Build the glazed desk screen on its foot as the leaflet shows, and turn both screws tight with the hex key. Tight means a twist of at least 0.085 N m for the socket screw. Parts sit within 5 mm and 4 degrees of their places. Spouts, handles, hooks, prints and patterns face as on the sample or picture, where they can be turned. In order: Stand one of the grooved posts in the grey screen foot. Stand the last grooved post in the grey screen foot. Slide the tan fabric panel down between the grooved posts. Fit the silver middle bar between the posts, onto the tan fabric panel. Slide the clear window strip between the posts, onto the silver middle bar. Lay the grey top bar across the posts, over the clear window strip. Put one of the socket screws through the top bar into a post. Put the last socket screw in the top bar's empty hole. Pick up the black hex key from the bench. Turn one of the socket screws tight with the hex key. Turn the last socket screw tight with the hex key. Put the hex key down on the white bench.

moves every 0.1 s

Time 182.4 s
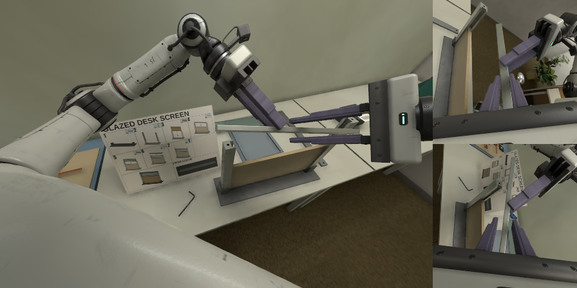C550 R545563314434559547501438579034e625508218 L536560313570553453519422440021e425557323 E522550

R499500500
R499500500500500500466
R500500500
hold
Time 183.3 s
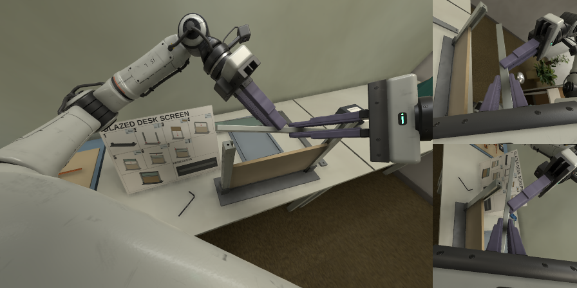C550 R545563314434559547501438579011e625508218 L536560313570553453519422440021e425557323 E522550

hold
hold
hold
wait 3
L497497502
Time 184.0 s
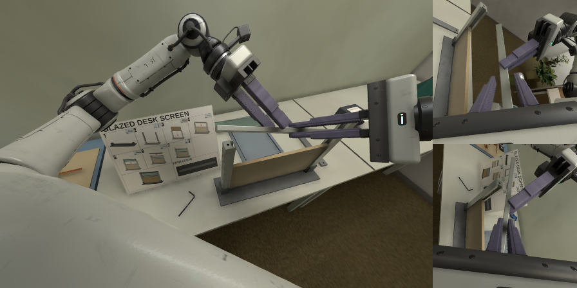C550 R545563314434559547501438579011e625508218 L536560313570553453519422440044e425557323 E522550

L492494505
L486489510
L481486514
L479484514
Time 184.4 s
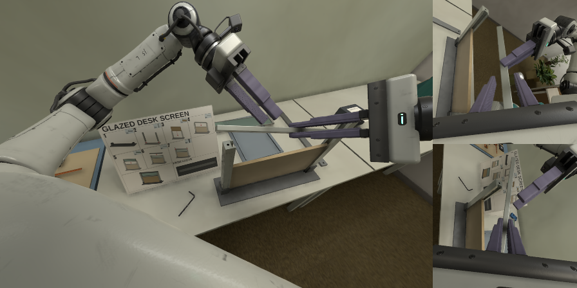C550 R545563314434559547501438579011e625508218 L531556317570553453519422440044e422554322 E522550

L479484513
L484487510
L490493506
L496497503
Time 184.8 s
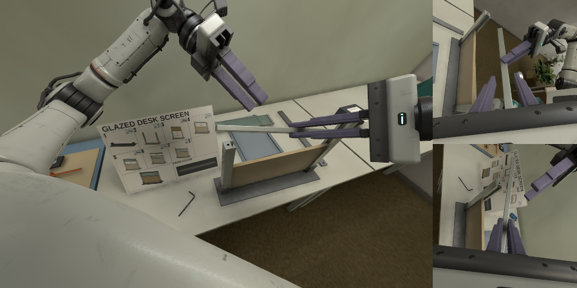C550 R545563314434559547501438579011e625508218 L524550321570553453519422440044e419552322 E522550

hold
hold
L500500500
B500500501
B501500508
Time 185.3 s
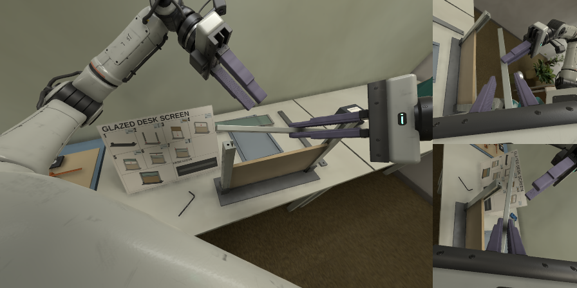C550 R545563314434559547501438579011e625508218 L523550322570553453519422440044e419552322 E522550

B503500520
B505500535
R499500501 L499500501 B506500548
B508501558
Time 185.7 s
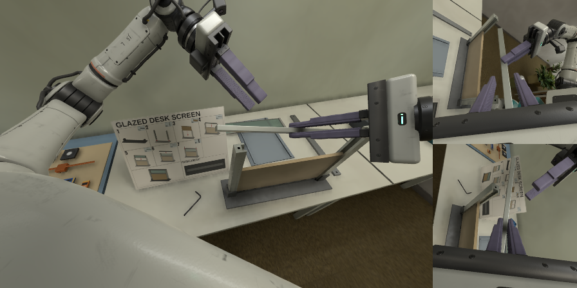C550 R545563314434559547501438579011e625508218 L523550322570553453519422440044e418551322 E521550

R498499500 L498500500 B509501565
B509500569
B509500570
B510501569
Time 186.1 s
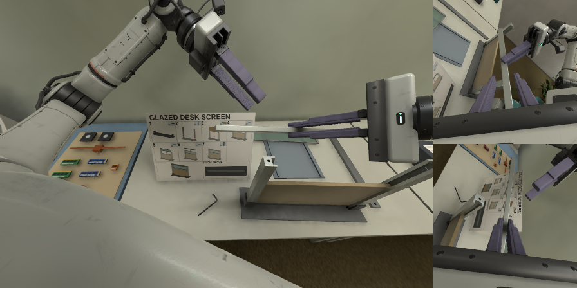C550 R545563314434559547501439579011e625507218 L523550322570553453519422440044e418552322 E522550

B509501564
B507500556
B506500545
L501499498 B505500533
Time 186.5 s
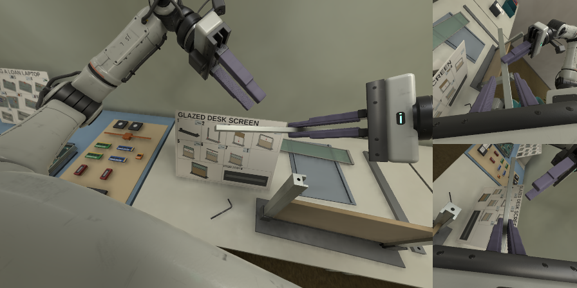C550 R545563314434559547501439579011e625507218 L523550322571553453519422440044e418552322 E522550

R502500500 B503500519
L501500500
R501499498 L502500499
hold
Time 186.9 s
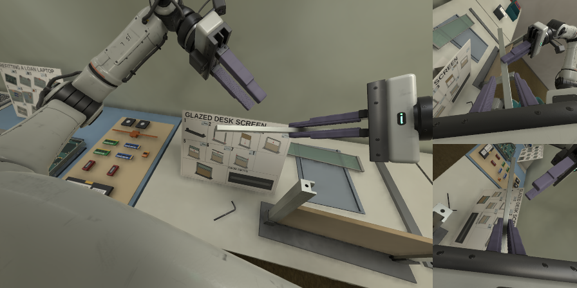C550 R545563314434559547501438579011e625508218 L523550322570553453519422440044e418552322 E522550

L500500500
hold
hold
hold
R500500500 E495500
